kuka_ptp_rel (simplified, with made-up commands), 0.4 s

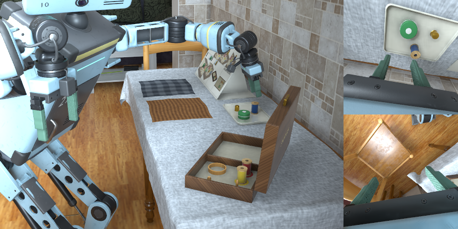R joints 47 101 14 135 119 -103 48, 304 -376 280, 0 0 -100, 0 100 0, 110. L joints 124 59 -96 77 -100 76 -130, 622 483 118, 23 14 -96, -50 87 0, 48. Torso joints 339. Base. Camera 846 -1114 658, -32 87 -37, 94 34 -1

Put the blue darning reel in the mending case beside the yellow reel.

R: PTP_REL {A1 0.09, A2 -0.12, A3 -0.06, A4 0.00, A5 -0.05, A6 -0.10, A7 0.01}
L: PTP_REL {A1 -2.71, A2 1.05, A3 -0.07, A4 -6.11, A5 0.10, A6 -2.43, A7 -0.91}
L: GRIP(50.7)
